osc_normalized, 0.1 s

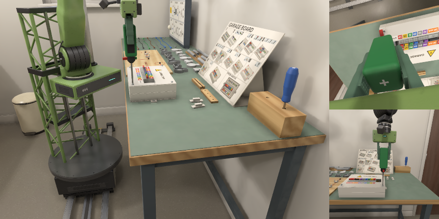R 598 -154 229, 0 0 -100, -71 71 0, 41. Base. Camera 1152 -794 377, -48 76 -45, 84 54 0

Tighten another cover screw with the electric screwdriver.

[-0.066, 0.068, 0.035, 0.000, 0.000, 0.000, 0.37, 0.000, 0.000, 0.000]
